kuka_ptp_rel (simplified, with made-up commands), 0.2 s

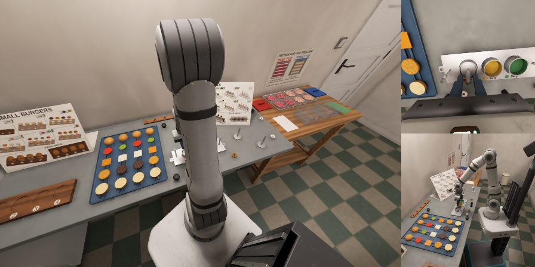R joints 27 12 136 0 32 -3, 371 -157 98, 0 0 -100, -40 -92 0, 24. Torso joints 539. Base. Head -43 47. Camera -19 96 690, 50 -47 -73, -68 -73 0

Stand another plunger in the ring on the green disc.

PTP_REL {A1 0.00, A2 -1.67, A3 -0.42, A4 0.01, A5 2.05, A6 0.00}
